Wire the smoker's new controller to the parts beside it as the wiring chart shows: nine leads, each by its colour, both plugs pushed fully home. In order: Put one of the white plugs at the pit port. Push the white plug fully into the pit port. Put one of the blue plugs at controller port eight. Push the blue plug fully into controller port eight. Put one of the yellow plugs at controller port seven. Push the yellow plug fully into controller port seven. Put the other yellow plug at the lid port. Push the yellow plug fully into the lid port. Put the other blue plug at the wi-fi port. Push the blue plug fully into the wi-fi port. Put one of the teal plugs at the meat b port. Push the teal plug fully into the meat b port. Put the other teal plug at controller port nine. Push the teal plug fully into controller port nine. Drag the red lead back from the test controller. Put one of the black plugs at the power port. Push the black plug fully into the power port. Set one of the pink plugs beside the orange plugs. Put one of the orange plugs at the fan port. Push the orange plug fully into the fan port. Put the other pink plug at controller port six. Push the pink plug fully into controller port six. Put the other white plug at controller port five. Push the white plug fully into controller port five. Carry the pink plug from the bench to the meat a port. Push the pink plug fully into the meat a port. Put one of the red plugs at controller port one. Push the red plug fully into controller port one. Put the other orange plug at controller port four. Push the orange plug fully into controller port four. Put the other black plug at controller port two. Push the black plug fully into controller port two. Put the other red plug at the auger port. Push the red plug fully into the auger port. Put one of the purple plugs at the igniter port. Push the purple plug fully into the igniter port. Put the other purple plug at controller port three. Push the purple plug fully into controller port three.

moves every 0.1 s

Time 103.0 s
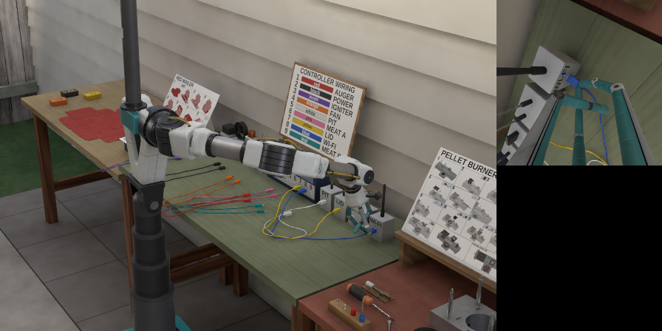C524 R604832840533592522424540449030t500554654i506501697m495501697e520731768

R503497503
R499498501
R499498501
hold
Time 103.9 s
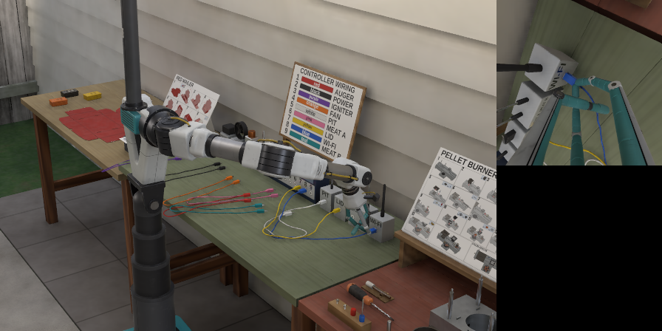C524 R603833839534591523424541449033t500554654i506495696m495495696e519731766

Ri515508502m485508502
Ri514508502m486507502
Ri501505501m498505501
Ri495504501m504504501
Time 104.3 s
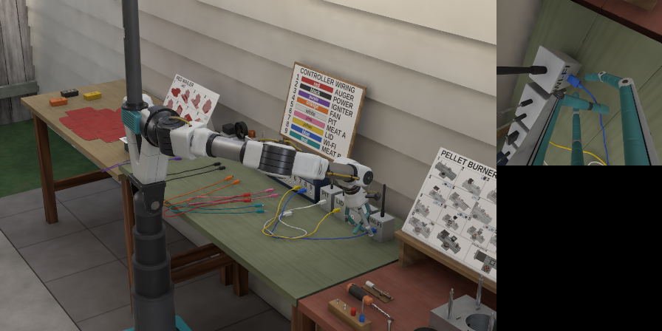C524 R604832840535591523425542449056t500554654i524506699m476505699e520731766

Ri492502501m508502501
Rm505501501
Ri497501500m502501500
Rm501501500
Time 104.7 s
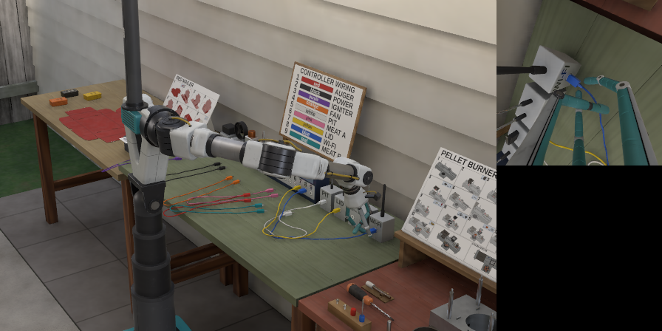C524 R604832840535591523425542449046t500554654i515509699m484508699e519731766

hold
hold
R495489499
R490480498
R479471501500502500500
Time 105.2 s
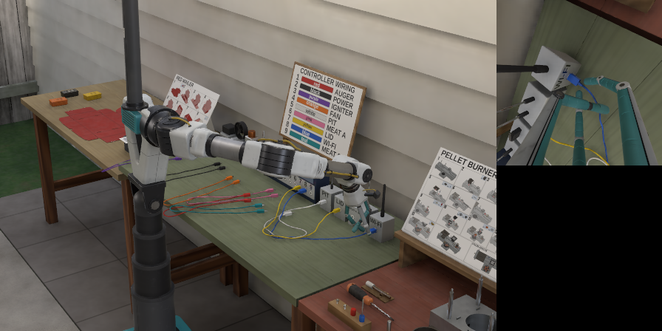C524 R603829840535591523425542449046t500554654i515509699m485509700e519731765

R467469507500504500500
R453474518500506500500e489488486
R443482527500508500500e494489493
R436491535500508500500e498490498
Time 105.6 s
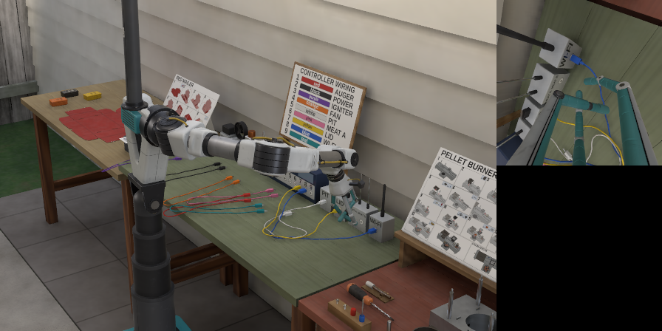C524 R590822845537591521422542454046t500554654i515509699m485509700e515727760

R433496538500509500500e504493506
R432499539500509500500e508493512
R432499539500509500500e512491518
R432500539500509501500
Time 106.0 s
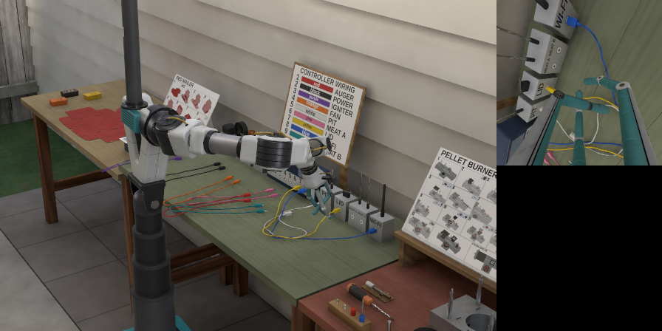C524 R569822856539590518418543462046t500554654i515509699m485509700e517724763

R433499539500510501500
R432499540500510501500
R432500540500510500500e524494547
R432500540500509500500e524494554
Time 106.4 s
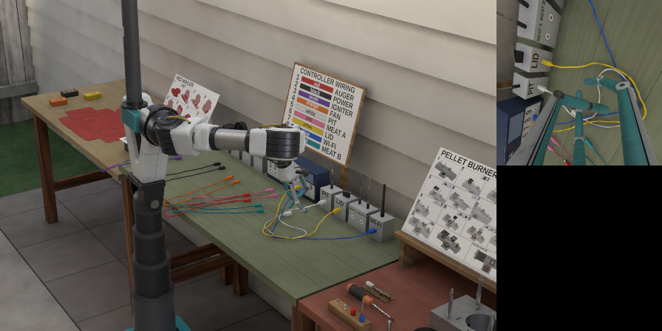C524 R548822868540591514414542471046t500554654i515509699m485509700e524722775

R432500539500509500500e524495562
R433499539500509500500e522498569
R433499539500509500500e520500575
R432501539500509500500e516505582
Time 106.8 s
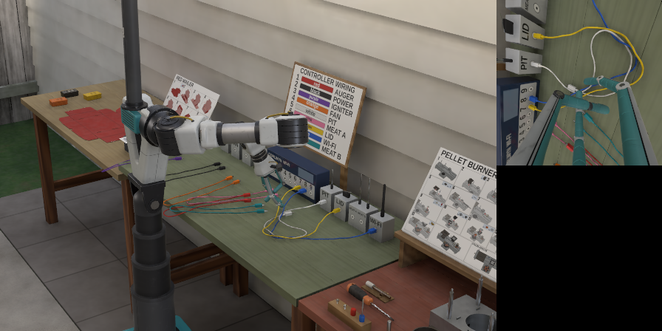C524 R528822880542590510412543479046t500554654i515509699m485509700e531720797

R432501539500509500500e511510585
R433504538500510500500
R437507537500509500500e499517584
R451514532500507500500
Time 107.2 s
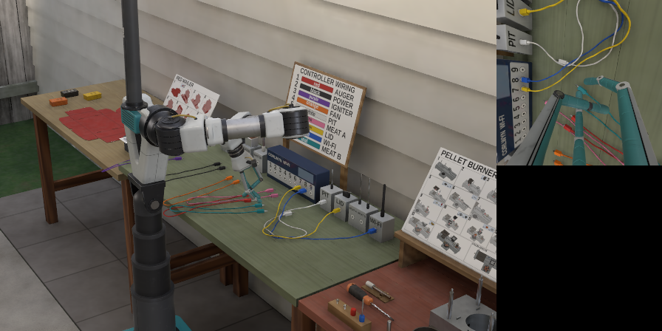C524 R508824892542590506410543488046t500554654i515509699m485509700e534724825

R467521525
R484523515
R496521507
R502513503
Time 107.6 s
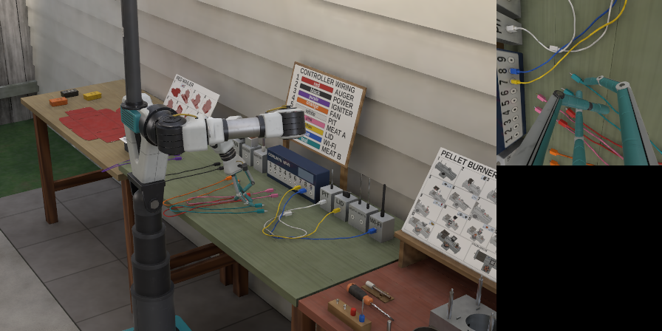C524 R503831897543590504410543490046t500554654i515509699m485509700e532730838

hold
hold
hold
hold
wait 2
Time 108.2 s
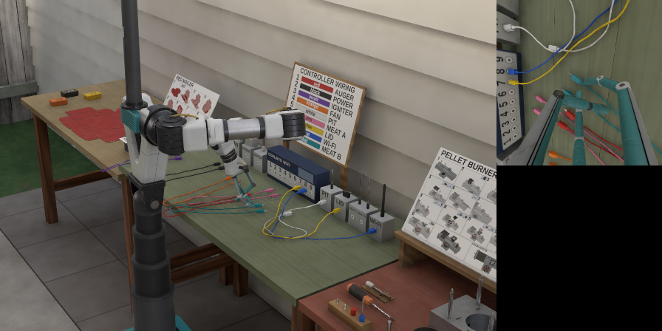C524 R504832897542590505410543490046t500554654i515509699m485509700e532731838

R507502503
R515506505500500501500
R519514506
R516520505e501509492
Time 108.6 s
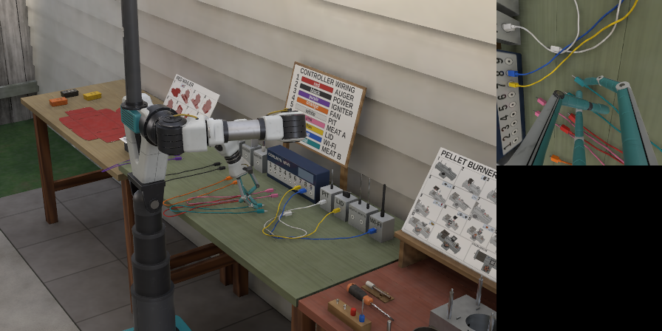C524 R508834898542591505410542490046t500554654i515509699m485509700e533732836

R510520504e501509496
R504516502e500507499
hold
hold
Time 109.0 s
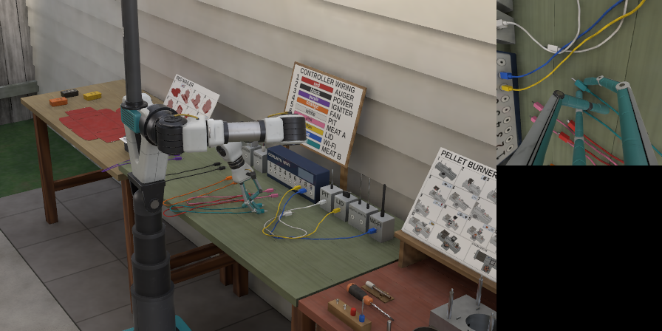C524 R510839899541591505410542490046t500554654i515509699m485509700e533734836

hold
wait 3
Ri494497501m506497501
hold
Ri494496500m507496500
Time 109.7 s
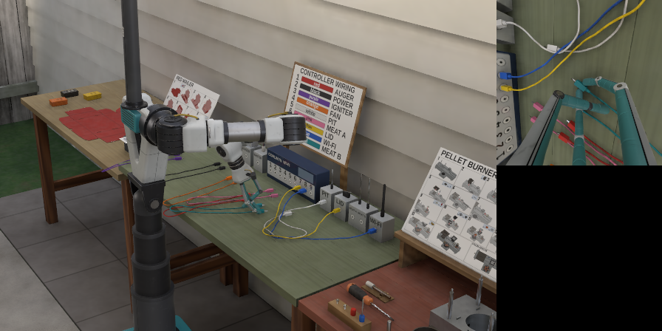C524 R510840899541591505410542490041t500554654i512507701m488507701e533735836

Ri492495499m509495499
Ri491495498m510495498
Ri489496497m512496496
Ri486498495m514498495
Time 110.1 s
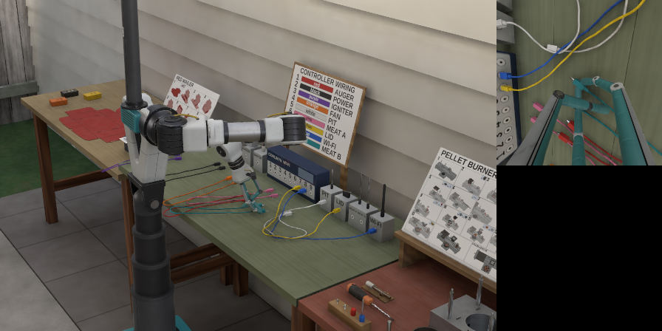C524 R510840899541591505410542490037t500554654i511503701m490503701e533735836

Ri484500495m515500495
Ri483501495m516502495
hold
hold
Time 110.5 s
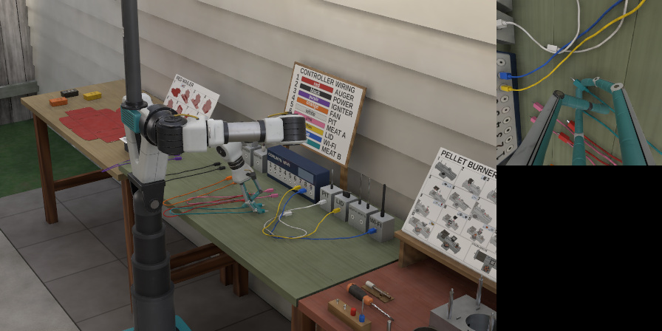C524 R510840899542591505410542490038t500554654i510505701m490505701e533735836

hold
R497490500
R495480500
R496465497500498500500
